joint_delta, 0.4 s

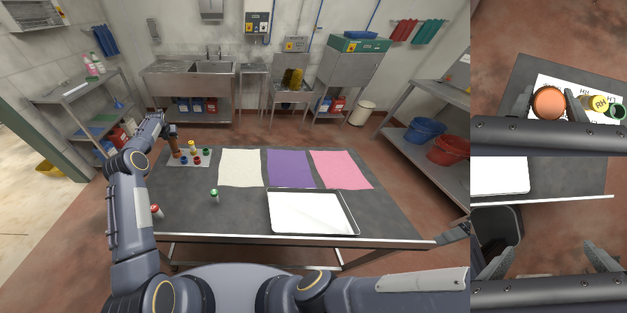R joints 55 -5 -8 87 -10 81 -63, 183 -567 293, 0 0 -100, 0 -100 0, 110. L joints 12 63 6 30 -27 52 3, 781 372 144, 52 9 -85, 17 -99 0, 47. Torso joints 513. Base. Head 0 45. Camera 55 0 709, 71 0 -70, 0 -100 0

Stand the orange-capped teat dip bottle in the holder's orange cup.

L504520500487501492497495 B500500500 E499500
